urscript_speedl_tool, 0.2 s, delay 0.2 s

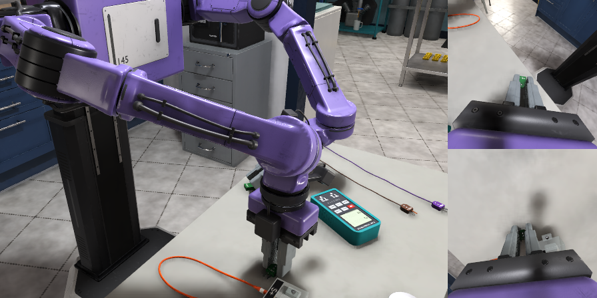R 87 453 460, 0 100 0, 74 0 -67, 16. L 69 447 694, -78 59 -21, -26 0 97, 14. Camera 1267, 0 47 88, 100 0 0

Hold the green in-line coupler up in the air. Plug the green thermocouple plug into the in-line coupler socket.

speedl(in_tool([-0.005, -0.005, -0.066, 0.00, 0.00, 0.07]), a=5) # right
rq_move(255) # right
speedl(in_tool([0.032, -0.003, -0.023, 0.00, 0.00, 0.00]), a=5) # left
rq_move(255) # left
